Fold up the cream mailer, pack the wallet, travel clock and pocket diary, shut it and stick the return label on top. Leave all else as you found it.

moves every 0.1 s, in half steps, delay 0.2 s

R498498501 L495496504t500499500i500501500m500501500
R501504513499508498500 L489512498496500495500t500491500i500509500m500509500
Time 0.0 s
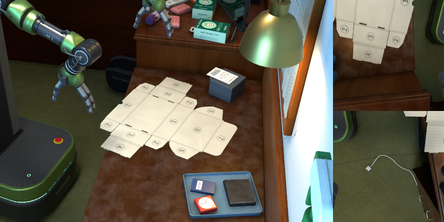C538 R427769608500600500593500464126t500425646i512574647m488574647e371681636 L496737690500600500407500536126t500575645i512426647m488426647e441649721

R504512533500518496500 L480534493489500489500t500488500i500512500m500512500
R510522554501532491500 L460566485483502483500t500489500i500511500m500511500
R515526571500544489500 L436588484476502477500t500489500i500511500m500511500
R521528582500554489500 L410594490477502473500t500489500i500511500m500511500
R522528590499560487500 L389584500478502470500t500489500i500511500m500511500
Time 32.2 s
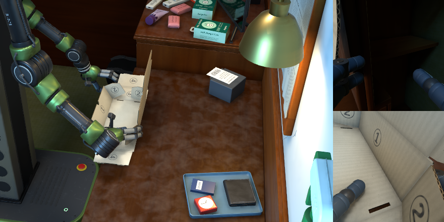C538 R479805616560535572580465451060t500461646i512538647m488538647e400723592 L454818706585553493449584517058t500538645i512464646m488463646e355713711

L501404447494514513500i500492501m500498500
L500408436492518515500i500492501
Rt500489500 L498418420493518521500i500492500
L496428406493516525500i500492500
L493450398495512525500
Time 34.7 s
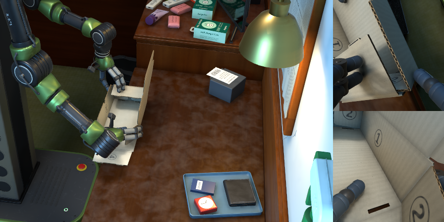C538 R479805616560534572579465450060t500461645i512538646m488538647e400723593 L459795668536586463439552560065t500541646i512459647m488459647e377720722

L525512493511548505500t500500501m500503500
L531510488511536505500i500504499
Lm500503500
L511504494m500504501
hold
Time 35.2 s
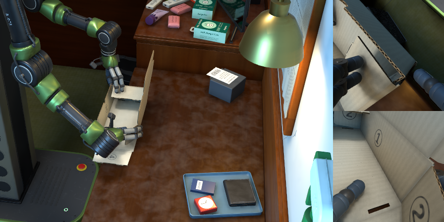C538 R479805616560534572579465450060t500461645i512538647m488538647e400723592 L460796670523587456460550577065t500541645i512461647m488458646e380722718

Li500499501
Li500498501m500503500
L502504498502500502500t500497500i500503501m500502500
L511508493508508503500t500495500i500505500m500501500
L521512489517516504500m500499500
L527518488523522503500t500499499i500501500m500501500
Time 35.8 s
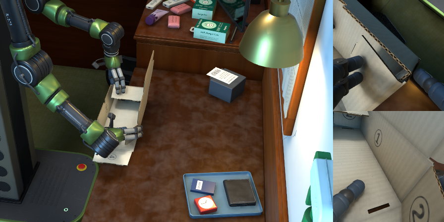C538 R479805616560534572579465450060t500461645i512538647m488538647e400723593 L461796669520588457465548580063t500541646i512461647m488460647e382722717

L527520488526526501500t500494499i500503500m500505500
L525522491526528499500m500506500
L521522493526530497500i500504500m500506500
L518522496526532495500t500494500i500505500m500505500
L514522498526534495500t500495499m500505499
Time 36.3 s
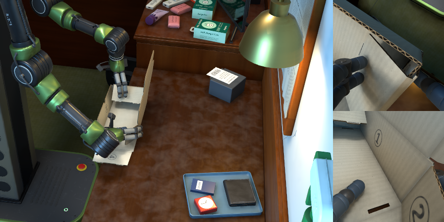C538 R479805616560534572579465450060t500461645i512538647m488538647e400723593 L465799668513593466476536590054t500536645i512466646m488463646e390724714

L512522500526534495500t500495499i500504499m500505499
Rt500489501 L512522500523532493500t500495499i500505499m500505500
L510522501523528493500
L510522501523526491500t500497500i500504500
Ri500496499 L510520503521520491500i500504500m500503500
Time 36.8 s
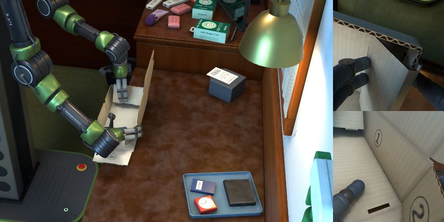C538 R479805616560534572579465450060t500461645i512538647m488538647e400723593 L468803668510597479498521598043t500530644i512471646m488468645e395724712

L509518505517516494500t500498500i500505500m500502500
Rt500489500 L509514507514508496500
L508512511510504497500i500504500
L508510513t500499500
L508510513
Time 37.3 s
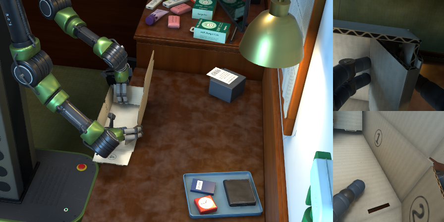C538 R479805616560534572579465450060t500461646i512538647m488538647e400723592 L470806668512599490512509599039t500527644i512471646m488471646e398724710

L508510515
hold
Ri500497499 L506508511
hold
hold
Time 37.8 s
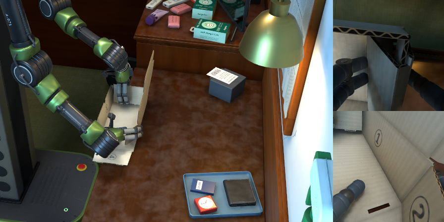C538 R479805616560534572579465450060t500461646i512538646m488538647e400723592 L470806670513599491514507599042t500526644i512467646m488468646e398724710

R502500502500500500500 L502502502500500500500
Ri500496500
hold
Ri500499500
Rt500495500i500502501 L498502502
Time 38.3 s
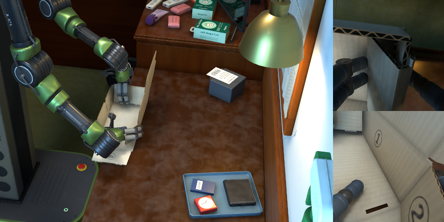C538 R479805616560534573580466450063t500457646i512537646m488538647e401723592 L471806670512599491514507599041t500526644i512468646m488468646e398725710

Rt500497500
Rt500498500i500503500
R496504501t500499500
Rt500499500
Rt500501500
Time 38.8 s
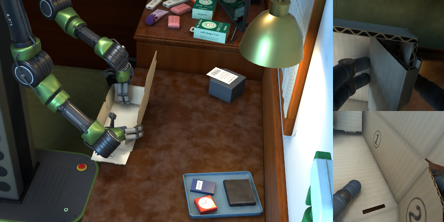C538 R480805616560533572579465450065t500456646i512538647m488538647e400723592 L471806670512599491514507599039t500526644i512470646m488470646e398725710

hold
R494512499494500497500t500502500 L499506504
R492518497489502495500t500502500 L499508508
R492520497487502496500t500502500 L499508510
Rt500501500 L499508510500498498500
Ri500498500 L501508508496498501500t500499500
Rt500499500 L501506506492498501500t500498499i500507499m500504499
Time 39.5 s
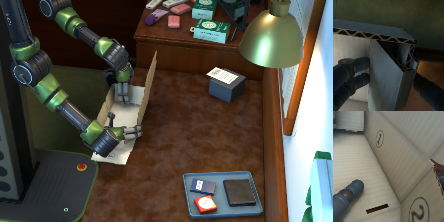C538 R479805616561534572579464450062t500460646i512539646m488538647e399723593 L471806670513599491514507599039t500526644i512470646m488470646e398724710

Ri500496500 L501504506484498502500t500498499i500508499m500505499
Ri500495500 L501502508478498503500t500497499i500509499m500506499
L501500508474498503500t500497500
Rt500498500i500494500 L501498508472500504500t500497500i500510499m500507499
L501496506478500503500t500495499i500513498m500510499
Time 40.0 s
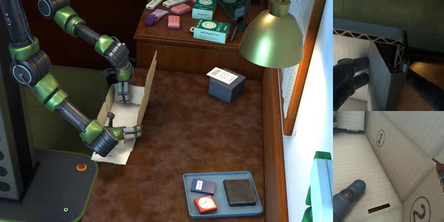C538 R478805617561534572579464450061t500462645i512541646m488538647e399724593 L471807671512598483513515598038t500524643i512469646m488469646e396724711

Ri500493500 L501496506486500500500t500494498i500514497m500511498
Rt500498500 Lt500494498i500515497m500512498
Ri500493500 Lt500494498i500515496m500512497
Lt500493498i500515496m500512497
Rt500498501i500493500 Lt500492498i500516496m500513497
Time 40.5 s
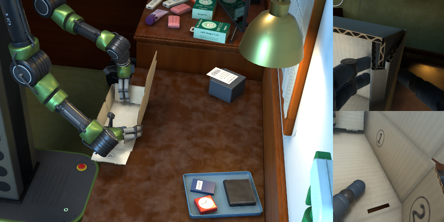C538 R478805617561534572579464450060t500461645i512540647m488538647e399724593 L471806671510595470513528595030t500519643i512472647m488472646e392724713

Lt500491498i500516496m500513497
L501498504496498501500t500491497i500517495m500514496
R497518494t500497501 L501496504490498501500t500490496i500517495m500514496
Ri500492499 L501496504486498502500i500518495m500515496
Rt500497500 L501496506484500502500t500489496
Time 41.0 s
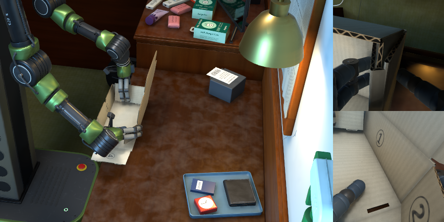C538 R478805616561534572579464450060t500461646i512539647m488538647e399724593 L471806671511595470513529595027t500517643i512474647m488473647e392724713

L501494504488500502500i500519494m500516495
Lt500488495
Lt500487495i500520493m500517494
Lt500485494i500522493m500520494
hold
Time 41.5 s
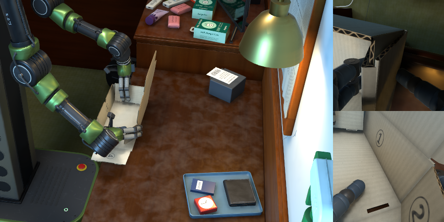C538 R478805616561534572579464450060t500461645i512538647m488538647e399724593 L471806672509592462512536592026t500517643i512475647m488474647e390724713

hold
L501496504494498501500
L501494504488498502500
L501494506484498502500
Ri500492499 L503494506484500502500
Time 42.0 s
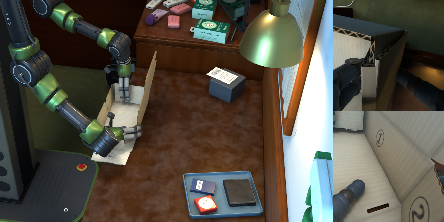C538 R478805616561534572579464450060t500461645i512538647m488538647e399724593 L471806672509592462512537592024t500517643i512476648m488475647e390724713

L503494506488500502500
hold
hold
hold
hold
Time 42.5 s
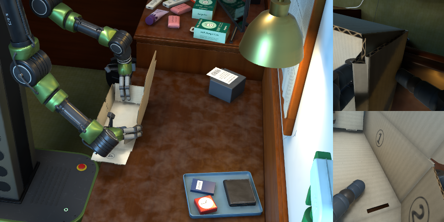C538 R478805616561534572579464450060t500461645i512538647m488538647e399724593 L471806672508589455512544589024t500516642i512476648m488475647e389724713

L501492504492498501500
Rt500497501 L501492506488498502500
L501492506484498502500
L501492506482498502500
hold
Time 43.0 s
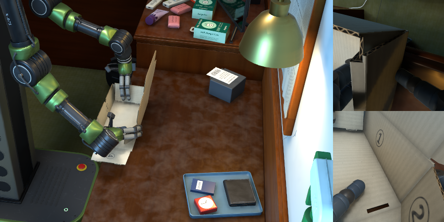C538 R478805616561534572579464450060t500461646i512538647m488538647e399724593 L471806672508587452511547587024t500516642i512476648m488475647e388724713

Ri500493498
hold
hold
Rt500496500i500493499
hold
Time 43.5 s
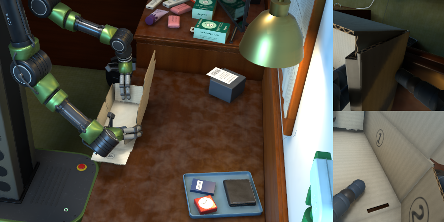C538 R478805616561534572579465450060t500461646i512538646m488538647e399724593 L471806672507584447511552585024t500516642i512476648m488475648e387723712

L500500500500500500500t500486495i500521491m500520492
Ri500493500
hold
Ri500494500
L500500500500500500500
hold
Rt500496500
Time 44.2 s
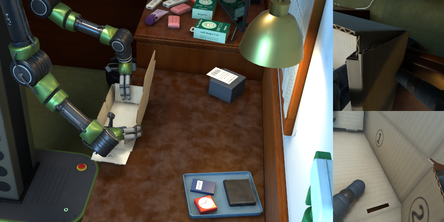C538 R478805616561534572579464450060t500461645i512537646m488538647e399724593 L471806672507585448511551585024t500516643i512476648m488475647e388723712

hold
L500500500500500500500
hold
Ri500495500
hold
hold
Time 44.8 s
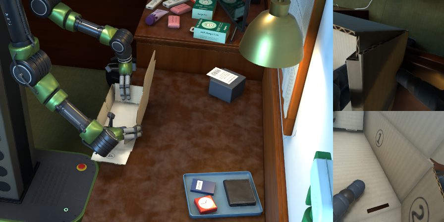C538 R478805616561534572579464450060t500461645i512538647m488538647e399724593 L471806672507586449512550586024t500516643i512477647m488475647e388724712

L500496502498500500500t500492498i500512496m500511497
L501490504496502501500t500499500i500501500m500501500
Rt500495501 L499488504t500501500i500499500m500499500
L498486502498504500500t500502500i500498500m500498500
Ri500495499 L498486500t500503500i500498499m500498499
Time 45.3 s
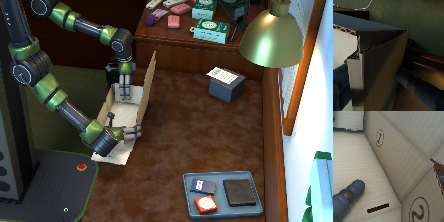C538 R478805616561534572579464450060t500461645i512538647m488538647e399724593 L471806672506585448513551585027t500518643i512474648m488473648e388724712

L500486500t500508501i500495499m500495499
L500486500500498500500t500518502i500486498m500486499
L500484502498496500500t500526502i500477497m500476498
L501476504494490501500t500530501i500469496m500467496
L503470508490482501500t500523501i500471496m500479499
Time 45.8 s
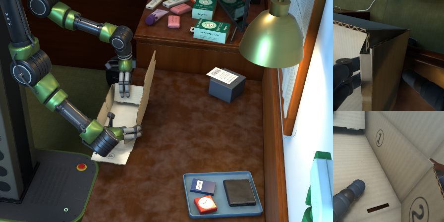C538 R478805616561534572579464450060t500461646i512538647m488538647e399724593 L471803673506585448514551585044t500527644i512466648m488466647e387723712

L503464510488476502500t500514500i500478496m500493500
L504462514486472502500i500496500m500503501
L502460516486468500500i500508502m500504501
L503458520486466500500i500511504
L501456522486462498500
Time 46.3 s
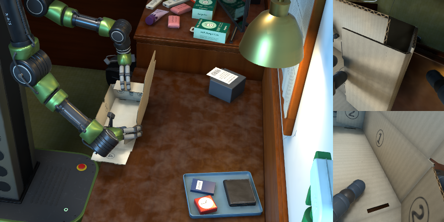C538 R478805616561534572579464450060t500461646i512538647m488538647e399724593 L471796675513581443502557582105t500558646i512431644m488440646e383723712

Rt500494500 L499454526486458498500i500504501
L498454529486456498500
L499456526486456498500
L501468520490468497500
L501482510
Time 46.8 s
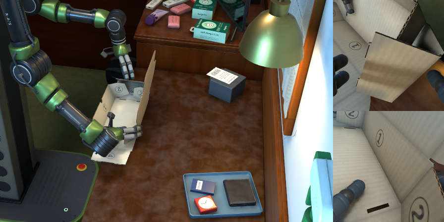C538 R478805616561534572579464450060t500461645i512538646m488538647e399724593 L472788679528576441484564575100t500559646i512441646m488442646e375721712

hold
hold
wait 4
L503502496
hold
hold
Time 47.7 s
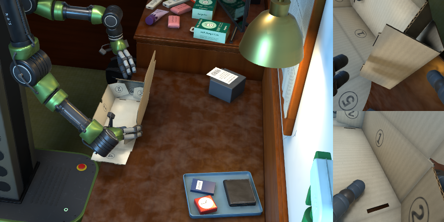C538 R478805616561534572579464450060t500461645i512538646m488538647e399724593 L472784682537573442474568569100t500559646i512442646m488442646e371720711

Ri500496500
hold
hold
Rt500494501 L499498504496484499500t500493500i500509500m500509500
L495498509492470497500t500489500i500513500m500513500
L490500515489456495500t500489500i500513500m500512500
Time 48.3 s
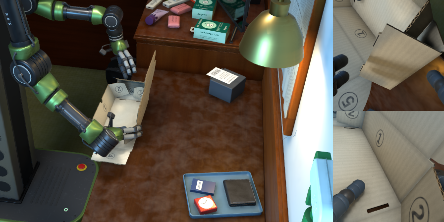C538 R478805616561534572579464450060t500461645i512538647m488538647e399724593 L472784681537573442474568569100t500559646i512442646m488442646e371720711

L486502518489452493500t500489499i500511500m500511500
L484504518487450494500t500496499i500505500m500505500
L480506517487450494500t500495500i500504500m500505500
L478506515487450496500t500496500i500503500
L476506513487450496500t500489500i500508500m500508500
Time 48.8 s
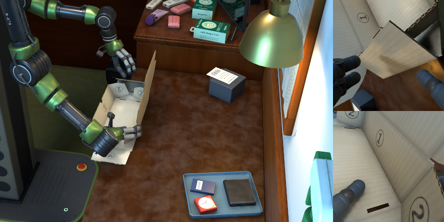C538 R478805616561534572579464450060t500461646i512538647m488538647e399724593 L470784684553568449461573556070t500544645i512457646m488457646e364717712

Rt500493500i500495499 L473508512488450498500t500497500i500503500m500503500
L471510510488450500500t500502500i500499500m500499500
L469512506486450504500t500504500
L464514503487450506500
L456522488491452511500
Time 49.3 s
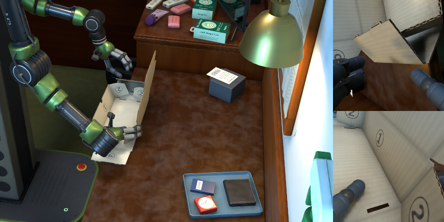C538 R478805616561534572579464450060t500461646i512538647m488538647e399724593 L466785687569563463448578536058t500537645i512463646m488463646e355712716

L450528474496452515500
L448530460500456518500
L453528452504462518500
L467518446504468514500
L478510442503476510500
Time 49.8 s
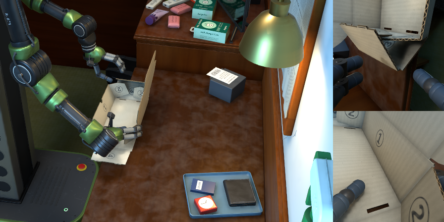C538 R478805616561534572579464450060t500461645i512538646m488538647e399724593 L457790686574566485435575510064t500541645i512460646m488460646e358711733

Ri500495500 L491506449501482508500
L502504455501488508500
L522504469
L540504479501500506500
L555502485501502506500
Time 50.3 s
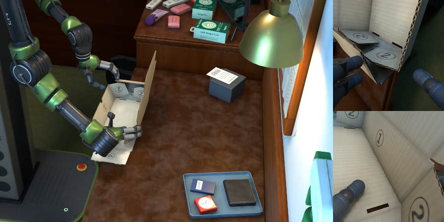C538 R478805616561534572579464450060t500461645i512538647m488538647e399724593 L453792676570571498429570500064t500541645i512460646m488460646e374715740

L559502486501504508500
L545504490501504510500
L529506492502504516500
L518508496503504524500
L516510496502504534500
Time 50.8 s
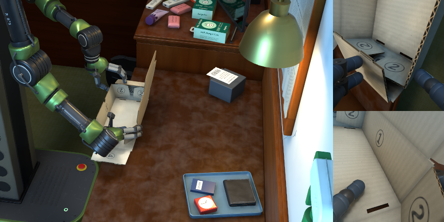C538 R478805616561534572579464450060t500461645i512538647m488538647e399724593 L461793673567574498426567501064t500541645i512460646m488460646e377718730

L516514498503506542500
L516514496502506546500i500500501
L514510496501504536500t500499501i500501501
Ri500495499
L506510499502500512500t500496500i500504500m500504500
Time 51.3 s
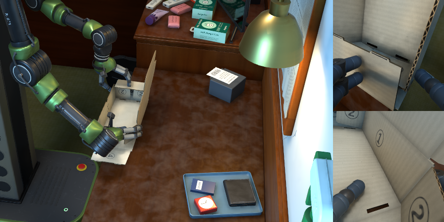C538 R478805616561534571579464450060t500461645i512538647m488538647e399724593 L464795672549587497413549504066t500542645i512457646m488460646e382722720

Lt500493499i500506500m500506500
hold
L502512500
Ri500497500 Lm500507500
Rt500490501i500499500m500502500 Lt500495499i500506500
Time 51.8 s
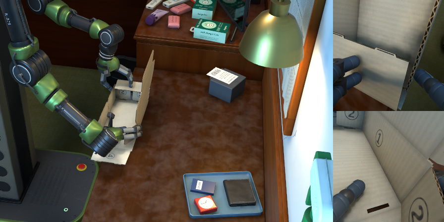C538 R478805616561534571579464450059t500461645i512537646m488538647e399724593 L465795672542590497410543505066t500540645i512456646m488459646e385723717

R498514496494500497500i500500499 L500518500
R496510497496500502500m500503500 L500520500
R494504497502500514500t500489500i500501500m500501500 Lt500496500
R493496495501500526500i500501500 Lt500498501m500506501
R493488489492502533500i500502501 Li500505501
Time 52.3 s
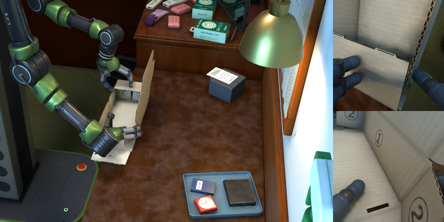C538 R478805616561534571579464450061t500461646i512538646m488540647e399724593 L465795672543590497410543505064t500538645i512456646m488458646e385723718

R491484479480508535500t500492499i500500501 Lt500499500m500505501
R483482466472514534500t500507500i500497500m500496500 Lt500499500i500504501
R470486454470518536500t500519499i500490499m500490499 Lt500501500m500505501
R454488441472522536500t500527496i500483497m500484497 Li500504501
R446488444475524538500t500501500i500502500m500503500
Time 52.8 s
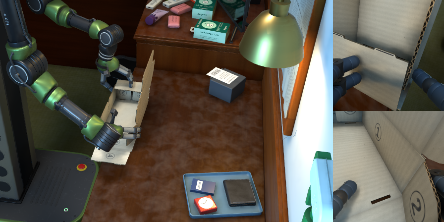C538 R477804613555550567583477449071t500452646i512539647m488540647e394724595 L464795672543590497410543504065t500539645i512456646m488458646e384723718

R446486473479524539500t500491501i500507500 Lt500499500
R454484504481524543500i500511501 Lt500497500i500506501m500507501
R458480534486524544500i500507500 Lt500496500
R463480553490524544500m500502500
R471482574491524539500
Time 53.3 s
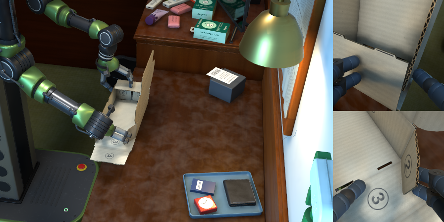C538 R467801605548573548579489439062t500460646i512540647m488538647e383724600 L464795672543590497410543504066t500539645i512456646m488458646e384723718

R488486590490522532500i500499500 Lt500498500
R508496596486518518500i500497500
R530506591482512502500i500496500 Lt500495499i500508500m500509500
R546514573476506489500i500495500
R553516554475498481500i500494500 L502518500
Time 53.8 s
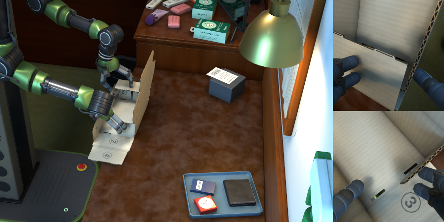C538 R462798618534587535569502428066t500460646i512545647m488540647e375724600 L464795672543590497410543505067t500540646i512455646m488457646e385723718

R540512531473490481500t500498499
R519502510474482483500t500499500i500497500
R488480487474474485500t500501500 Lt500497500i500507501
R470456470474468487500t500501500 Lt500498500i500506501m500507501
R467436450474464485500i500501500 Lt500498500i500505501
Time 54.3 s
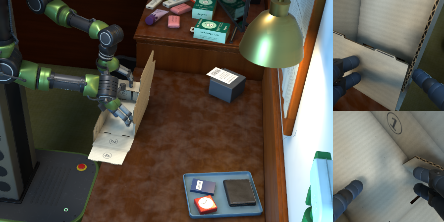C538 R470801628542589520570483430064t500458645i512538646m488540647e377724597 L465795672543590497410544505065t500538645i512456646m488457646e385723718

R473426435476462483500 Li500506501
R474428425478460483500i500502500 Lt500496500i500507501m500509501
R462438424480458486500 Lm500509500
R438448429481456490500
R419468438479454495500i500501500
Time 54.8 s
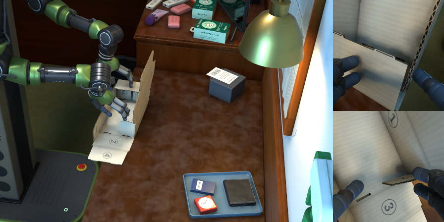C538 R464789619547587516581465452063t500459645i512538646m488540647e368723597 L465795672543590497410543505066t500539645i512455646m488457646e385723718

R415504451479454495500 Lt500498500m500508501
R427542463481454494500 Li500506501m500507501
R457566477485454494500 Lt500499500i500505501
R493570489489452493500 Lm500507500
R531550494495452495500
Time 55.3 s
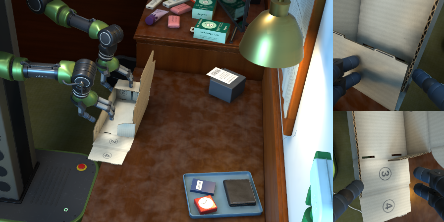C538 R452784608547586519588456480063t500459645i512540646m488540646e355719601 L465795672543590497410544505065t500539645i512456646m488457646e385723718

R562526496501452496500 Lt500498500i500506500
R587508505508452497500
R596498522510454499500
R585496547512454500500 Lt500499500
R568496572512456500500 Li500505501
